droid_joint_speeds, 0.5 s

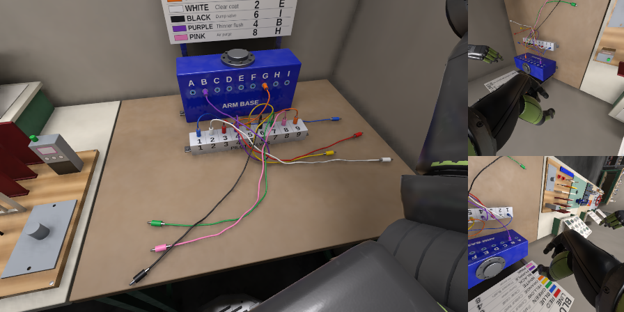R joints 133 46 -97 81 115 -76 -83, 552 -235 421, 75 -19 -63, -11 90 -41, 15, tips 15 26 124, 15 69 126, 6 44 74, -10 40 66, -22 39 59. L joints 133 11 -122 24 -32 89 53, 635 165 483, 81 2 -59, 38 75 54, 14, tips 15 -26 124, 15 -68 126, 6 -43 74, -10 -40 66, -21 -39 60. Torso joints 390. Base. Head -26 49. Camera 94 -35 506, 59 -29 -75, -44 -90 0

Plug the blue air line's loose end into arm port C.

[-0.04, 0.35, -0.09, 0.35, -0.25, 0.18, 0.52, 0.84, 0.000, 0.000, 0.000, 0.000, 0.000, 0.000, 0.000, 0.000, 0.000, 0.000, 0.000, 0.000, 0.000, 0.000, 0.000, 0.00, 0.00, 0.00, 0.00, 0.00, 0.00, 0.00, 0.85, 0.000, 0.000, 0.000, 0.000, 0.000, 0.000, 0.000, 0.000, 0.000, 0.000, 0.000, 0.000, 0.000, 0.000, 0.000, 0.000, 0.000, 0.000, 0.000, 0.00, 0.00]
